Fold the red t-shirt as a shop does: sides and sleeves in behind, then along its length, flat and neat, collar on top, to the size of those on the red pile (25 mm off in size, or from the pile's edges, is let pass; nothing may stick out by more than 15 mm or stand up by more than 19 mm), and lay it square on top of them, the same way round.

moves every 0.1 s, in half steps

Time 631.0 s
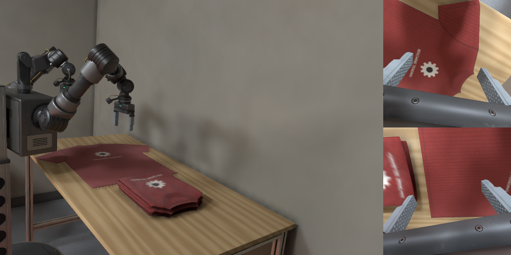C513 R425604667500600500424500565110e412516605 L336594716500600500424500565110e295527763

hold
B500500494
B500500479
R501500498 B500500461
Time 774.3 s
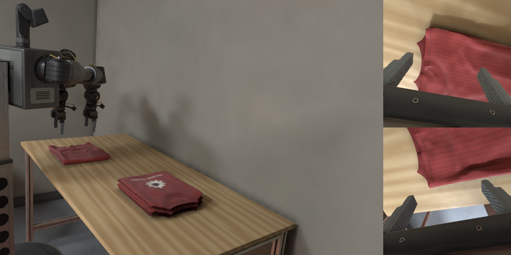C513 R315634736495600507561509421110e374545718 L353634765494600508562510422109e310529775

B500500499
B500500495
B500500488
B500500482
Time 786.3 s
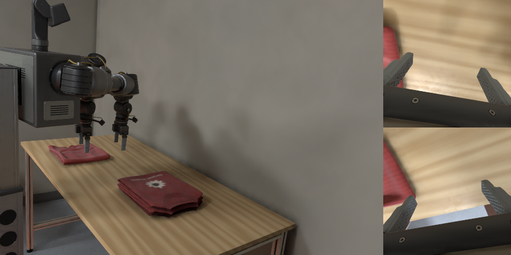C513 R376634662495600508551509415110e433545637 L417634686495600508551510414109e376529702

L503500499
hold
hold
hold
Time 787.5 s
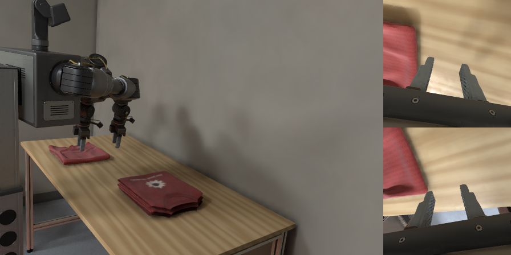C513 R370637668485596522553526419044e435549636 L410636695485597521553526419044e378530701

R471516530520494513500 L465516536518494512500
R471518528520494513500 L466516534518494512500
R472520526520494513500 L467518532518494512500
R472522526520492513500 L469520533518494512500
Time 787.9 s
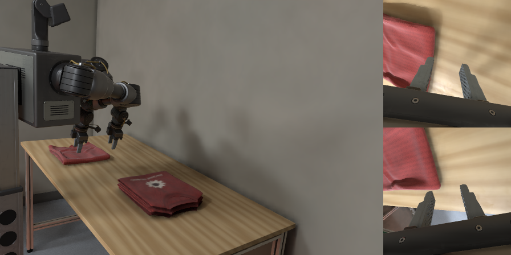C513 R363641674475591534554542427044e437557634 L402640702476591533554541426044e380534698

R472522526520494513500 L471520532518494512500
R476522528517496511500 L472522531517496511500
R476526528514498512500 L472524531517498511500
R477528526512500511500 L474528531515498510500
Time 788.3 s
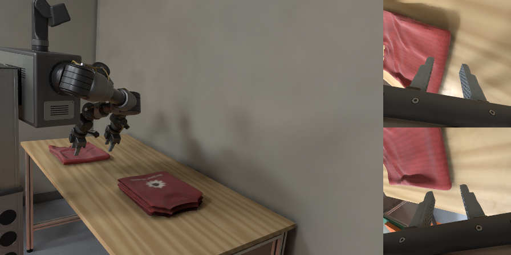C513 R358646680466584543551555434044e438565631 L396645709467584543552554433044e383540695

R478532524511500508500 L476532528513500509500
R479534527511500508500 L479536527511500508500
R481536526511500508500e492556477 L479538527511500508500
R483534523511500508500 L482536525511500508500
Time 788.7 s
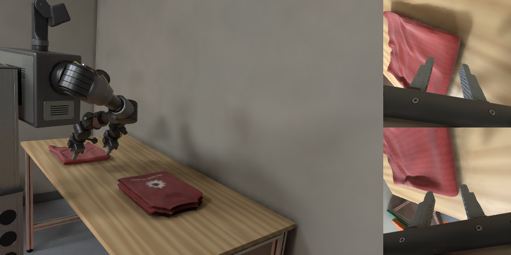C513 R354654685462578549548563438044e435575628 L392653715462578549548562438044e384550692

R488530518510500507500 L488532518510502507500
R491520513506500506500 L491522513506500506500
R494514506505500503500e496526486 L494514508505500503500e496528495
R496508503 L496508503
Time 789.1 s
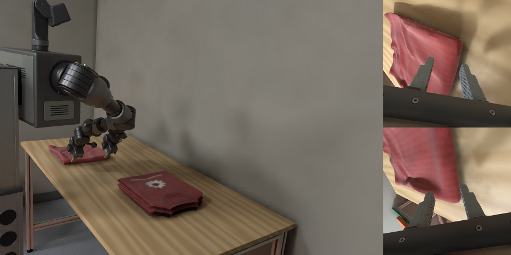C513 R352658688459574553546567441044e434581625 L390658717459574553546567441044e384557689

hold
R500498500
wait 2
R499502502 L499502502
R498506504 L498504504
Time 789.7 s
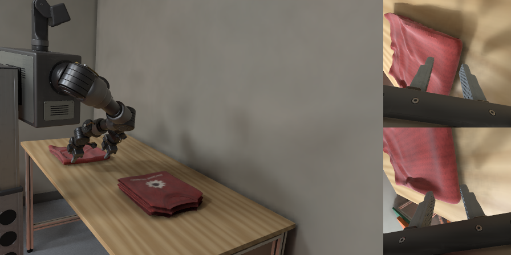C513 R352658688459574553546567442044e434582624 L390658717459574553546567441044e384558689

R496508503499500502500 L495508504
R495512504 L494510506
R494514508 L494514508499500502500
R493516510e482518495 L492516511
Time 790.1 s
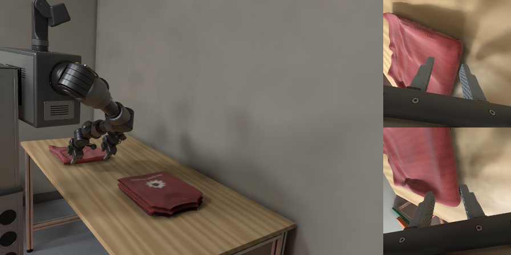C513 R351660689459574553545567441044e431584624 L389660719459574553545567441044e383560689

R492516511e481522492 L491516513
R491514513e479520493 L491514513
R489508512e480512499 L490510510e486514513
R491506509 L490506510e485512515
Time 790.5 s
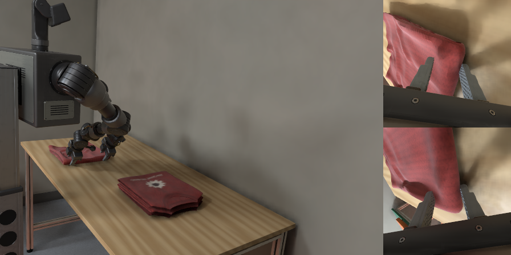C513 R349663692459574553545567441044e427587623 L387663721459574553545567441044e381563690

R494502508 L494502508e490506510
R496500507 L497500505
L499500502
hold
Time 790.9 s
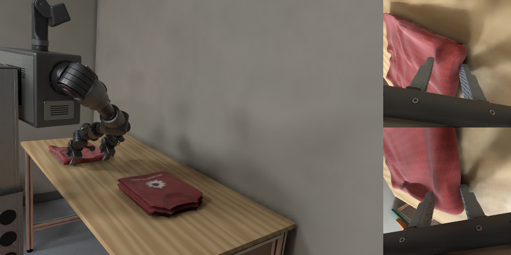C513 R348664693459574553545567441044e426588623 L386664723459574553545567441044e380564692

hold
R501500498498500499496 L500500500500500500496
R501502498498500499492 L501502498500500500492
R501502498 L502504496
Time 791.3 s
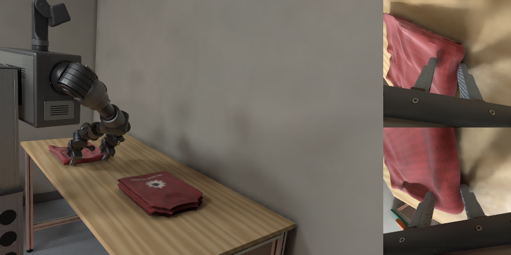C513 R348664693459575552546566441044e426587624 L386664723459574553545567441037e380564692

R502504496500500500494 L502504496500500500495
hold
R501502498502500501495 L501502498500500500496
R501502498 L501504498
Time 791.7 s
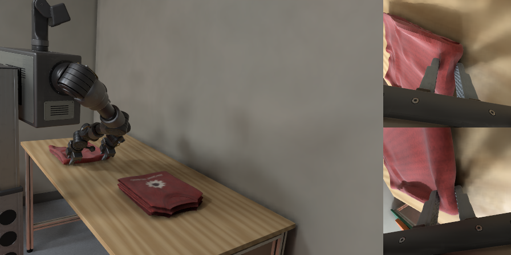C513 R349664693459574553545567441028e426588623 L386664722459574553545567441027e380565691

R502504496500500500496 L502504496500500500496
hold
R502504496500500500496 L503502499500500500496
L503502499
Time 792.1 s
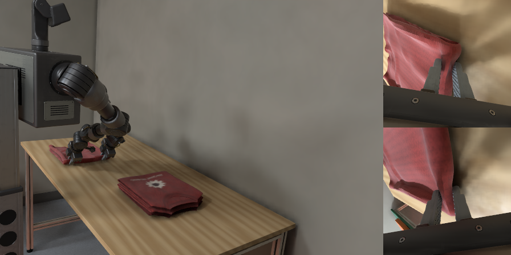C513 R349665692459574553545567441020e426588623 L387665722459574553545567441020e381565690

R501504498500500500495 L502504496500500500495
R501502498
R504504497 L501504498
hold
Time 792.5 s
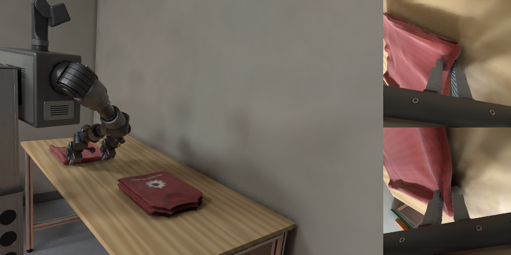C513 R349666692459574553545567441017e427589622 L387666721458574553545567441015e381566689

L501502498
R501502498498500499492 L500500500500500500492
R501502498498500499492 L500500500500500500492
R500500500500500500495
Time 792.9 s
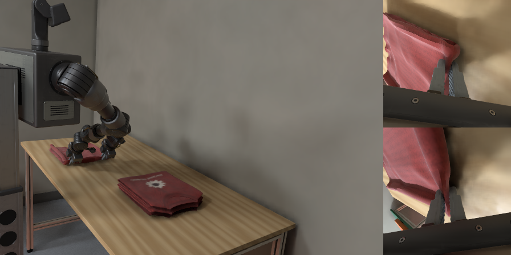C513 R349666692459575552545567441010e427589622 L387666721458574553545567441009e381566689

R499500502500500500495
R500500500500500500495
hold
R500502500
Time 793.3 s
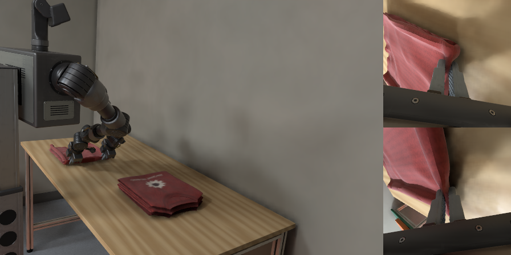C513 R349666692459574553545567441008e427589622 L387666721458574553545567441009e381566689

hold
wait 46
R501496498 L500496500
R501488498498500499500 L501488498499500497500
R501478498 L503478499
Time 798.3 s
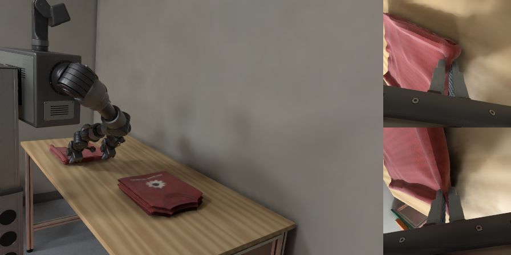C513 R350664692459575553545567441007e427588622 L387664721459575553546567441008e381565690

R501470498496500498500 L504470497496500498500
R502460496497500496500 L503460495496500498500
R501454494497500496500 L505452496497500496500
R504450493497498496500 L506450494497500496500
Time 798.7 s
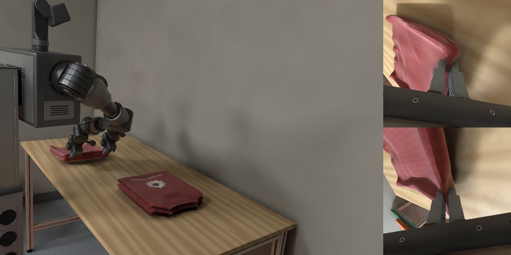C513 R350655691461576551547565440007e430584624 L388655720461577551547564440008e380557695

R505452491496498498500 L506452492496500498500
R506452489495500497500 L507452490496500498500
R506452489495500497500 L508452489495498497500e502448510
R507452488496500495500 L507452488495498497500e504440505
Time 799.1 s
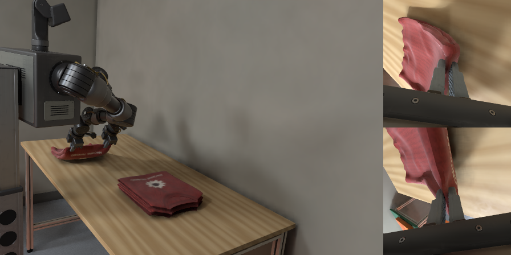C513 R352645689462579549548562438007e433578627 L390645718462579549549561438008e379547698

R509454487496500495500 L508454486495500497500e504442502
R510452485495500497500 L510452485496500495500
R510454485493500496500 L512454486496500495500e498450504
R510456485494500494500 L512456486495500497500e502448496
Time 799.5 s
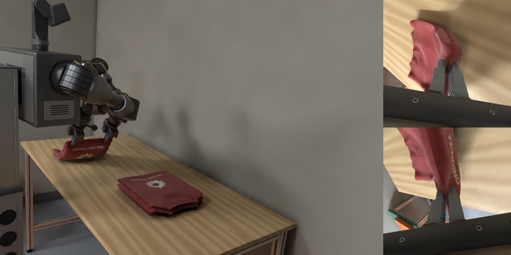C513 R354635685465582546550558435007e436571629 L392635715465582546550558436008e380535699

R510456485495500497500 L512454486495500497500e504450493
R512456486495500497500 L512454486495500497500e502448492
R514452487495500497500 L514452487496498495500e501440489
R514454487494498494500 L514456487495500497500e497450494
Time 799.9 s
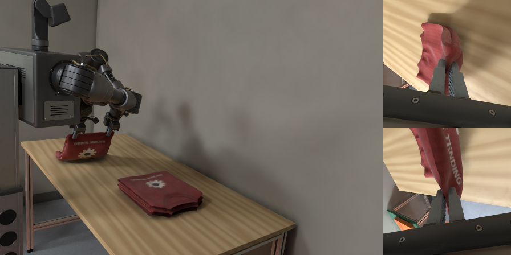C513 R357625683467584543551554434007e438564631 L395625712467584543552554434008e380523697

R516454488494498494500 L516454488495500497500e492456498
R514456487493500496500 L516454488495500497500e492460498
R515458485493500496500 L516456486496500495500
R516456486496500495500 L517456484496500495500
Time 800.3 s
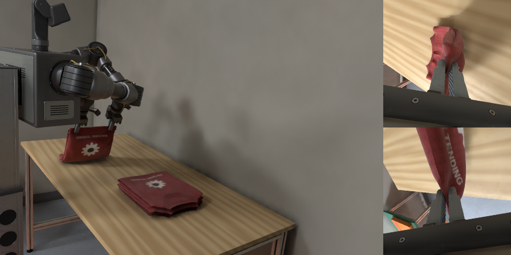C513 R360617680469586540553550432007e439555633 L398617710469586540553551432008e379514696

R517454484496500495500e508450506 L517456484495500497500
R517454484496500495500e508438506 L517456484495500497500
R517456484493500496500e509432505 L517456484493498496500
R517458484493500496500e508436502 L517456484494498494500e494456486
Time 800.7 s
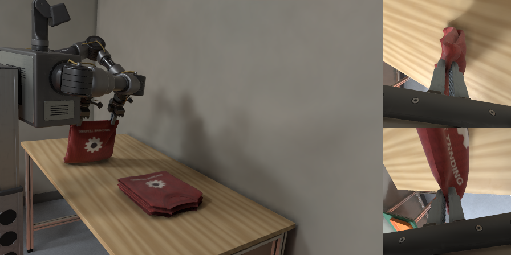C513 R364606677472589536554546430007e441543634 L402606706472589536555545430008e377507695

R517456484495500497500e507434499 L519456485496500495500e497450476
R517456484496500495500e508432498 L517456484496500495500e495456479
R518456483494500494500e507436495 L518456483495500497500
R518458483493500496500e506436492 L518456483495500497500
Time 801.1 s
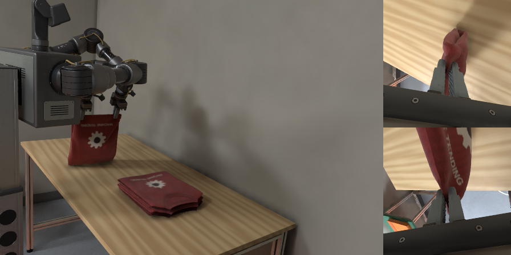C513 R368597673475591533555542428007e443529634 L406597703474591533556542428008e376498691

R517458484493498496500e506434489 L520458484494500494500
R520460484492498494500e504438488 L522460485492500494500
R521460482492500494500e504448488 L522458485492500494500
R521460482491500495500e503446486 L520460484492500494500
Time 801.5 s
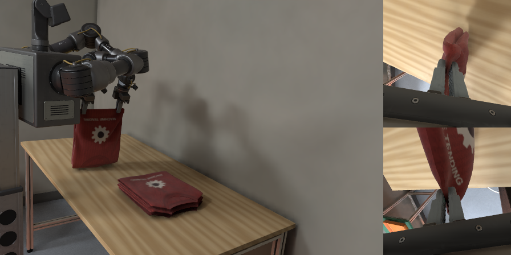C513 R372588670478593528557536426007e444516631 L410588699479594528558535426008e373492690

R523458483489500494500e501436482 L523460483492500494500
R523460483490500493500e498444483 L523460483491500495500
R524460485492500494500e501452482 L525458484492500494500
R525460484492500494500e502448479 L525460484492500494500
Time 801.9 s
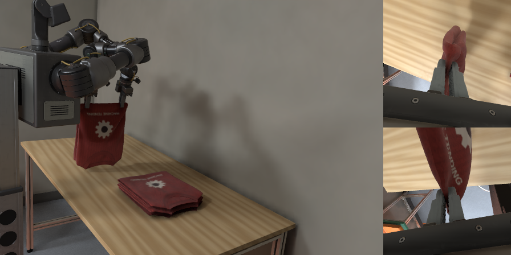C513 R377580666483596523559528424007e444505628 L415580696483596522559528424008e371487688

R526460482492500494500e500442475 L526462482492500494500
R526462482490500493500e499450477 L526462482492500494500
R526462482489500494500e500460479 L527462483492500494500
R526462482491500495500e502464479 L527462483490500493500
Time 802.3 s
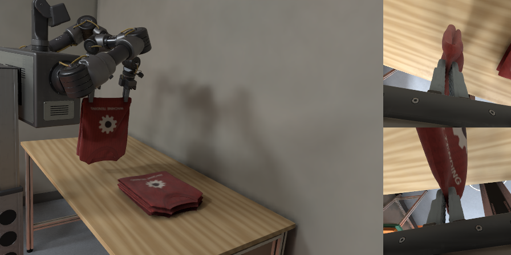C513 R383572663487598516560521423007e445494623 L421572692487598517560521423008e370484686

R527462483492500494500e500456475 L527462483490500493500
R524466485492500494500e495452472 L524468485494500494500
R518472487493500496500e494462477 L521472486496500495500
R515482490495500497500 L515480490495500497500
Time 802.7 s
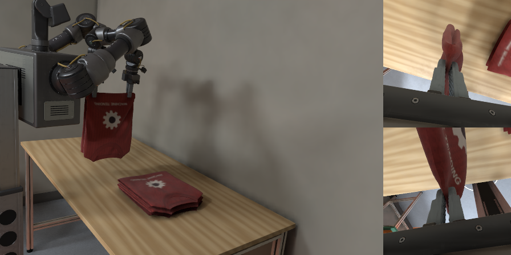C513 R388565660490599512560515422007e444485617 L426565689491599512561515422008e370481683

R511488492496500498500 L510486494496500498500
R505494498496500498500
hold
L500500500
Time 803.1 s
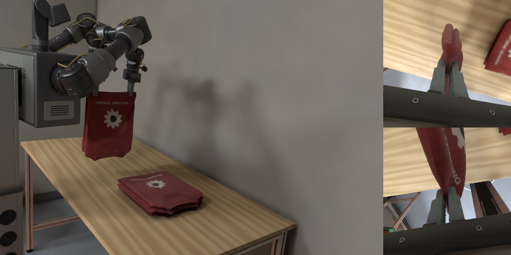C513 R389564659491599510560513421007e444484616 L427564689491599511561514422008e371481682

hold
hold
hold
hold
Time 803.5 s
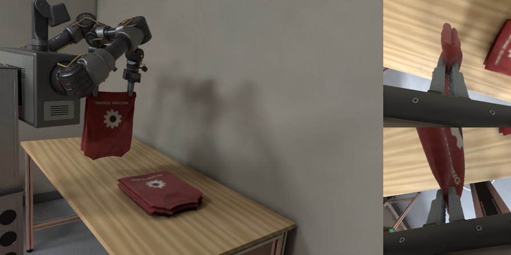C513 R389564659492599510560513421007e444484616 L427564688492599511561514422008e371481682

hold
hold
hold
hold
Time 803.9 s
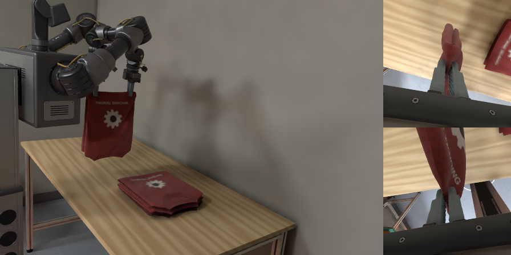C513 R389564659492599510560513421007e444484616 L427564689492599511561514422008e371481682

hold
hold
hold
hold
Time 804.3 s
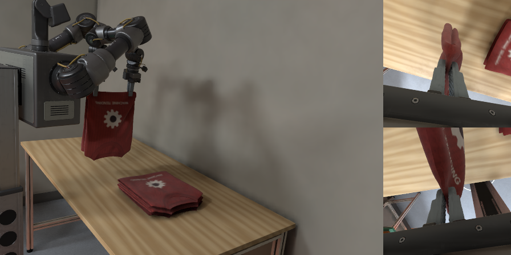C513 R389564659492599510560513421007e444484616 L427564689491599511561514422008e371481682

hold
hold
B500500493
B500500481
R502498496 B500500468
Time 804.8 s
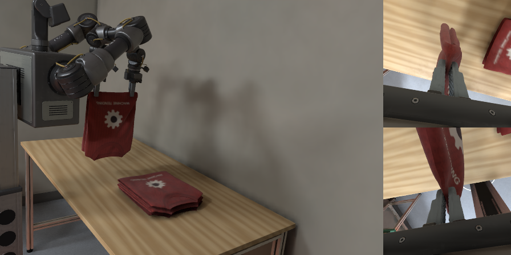C513 R391564658492599510558513419007e445484614 L430564686492599511558513420008e373481682

L505498496 B500500455
L506498494 B500500444
B500500436
R502500496 L502500496 B500500430
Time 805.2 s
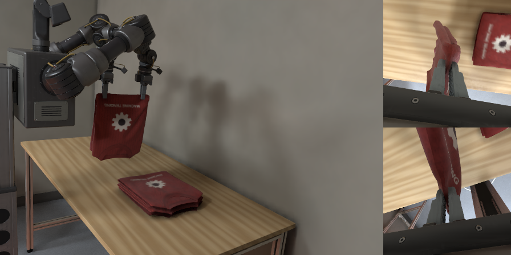C513 R405564648494599512543513410007e450484597 L449564669494599512543514411008e390481675

B500500426
B500500426
B500500426
B500500431
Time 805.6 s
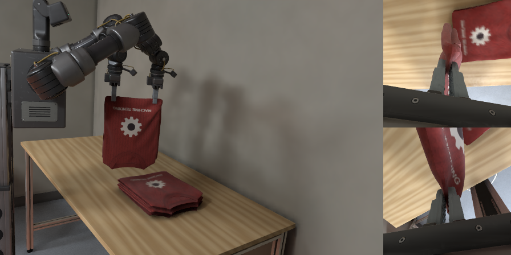C513 R419564633497599513522513403007e452484573 L466564643497599513522514403008e410481663

B500500436
B500500445
B500500457
L498498504 B500500469
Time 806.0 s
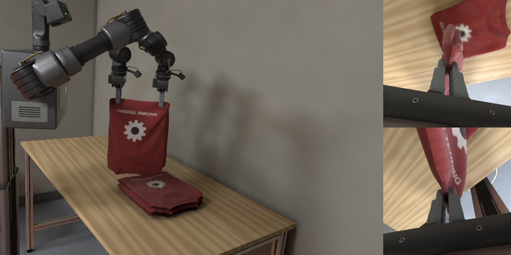C513 R427564620499599513506513401007e449484555 L475564623499599514507514401008e424481651

R497500505 L497498505 B500500481
hold
L497500505
hold
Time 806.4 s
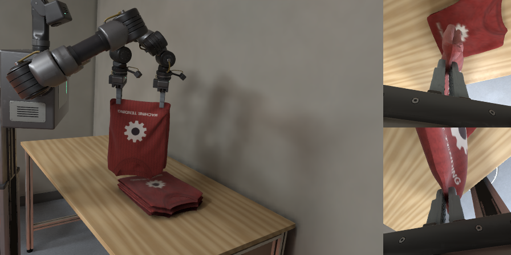C513 R428564619499599513504513401007e448484552 L476564621499599514505514401008e426481648

hold
R498498499
hold
hold
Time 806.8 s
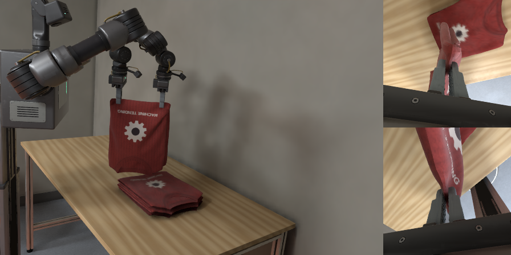C513 R428564619499599513504513401007e448484552 L476564621499599514505514401008e426481649

hold
hold
hold
hold
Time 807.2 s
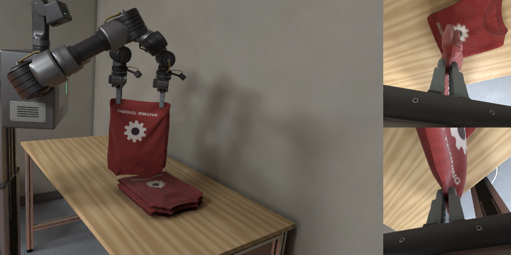C513 R427564619499599513504513401007e448484552 L475564621499599513505514401008e426481649

hold
hold
hold
hold
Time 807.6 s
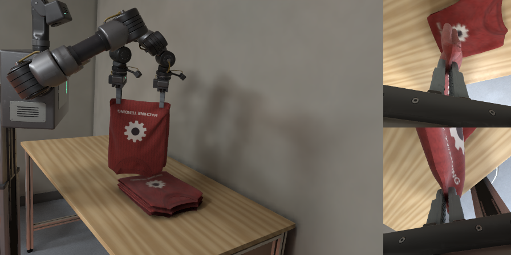C513 R427564619499599513504513401007e448484552 L475564621499599514505514401008e426481649

hold
R505500496498498499500 L504500500498498499500
R512500490496496498500 L512500499496496498500
R520498484494496499500 L522498498495494497500
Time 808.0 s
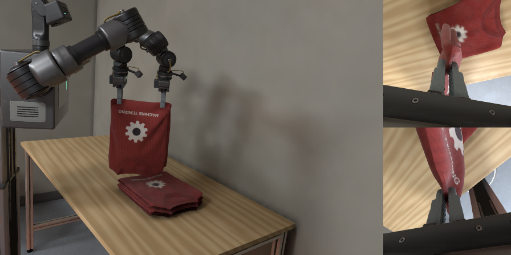C513 R429564618500599511507511401007e448484552 L477564621500599512507512401008e427481649

R527498478492492498500 L529498497490492497500
R536500471490490497500 L537500495488488496500
R540500467488488496500e489478487 L542500493487486495500
R542500464487486495500e480468487 L543500491485484494500
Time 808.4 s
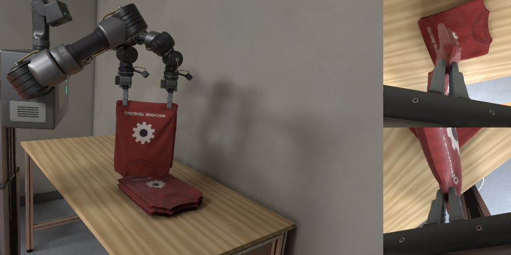C513 R437564612501600504515504401007e447481549 L485564620502600503516503401008e429485649

R542498464487486495500e482474491 L543498491486484492500
R542496464487486495500 L541498490486484492500
R542498464487486495500 L542498489486484492500
R544498465487486495500 L542500489485484494500
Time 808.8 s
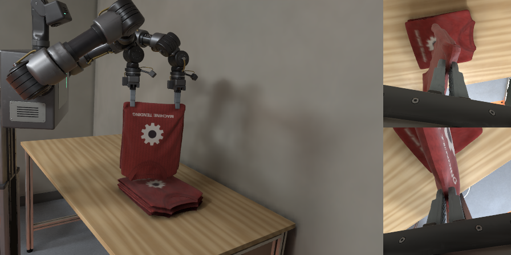C513 R446564604505600495525494403007e445477547 L494564618506600493528491404008e431489650

R542500464487486495500 L542500486485484494500
R542500464487486495500e484480500 L540498485486484492500
R539500464487486495500e476474503 L538498484486484492500
R539498464486486492500e479480505 L538498484486484492500
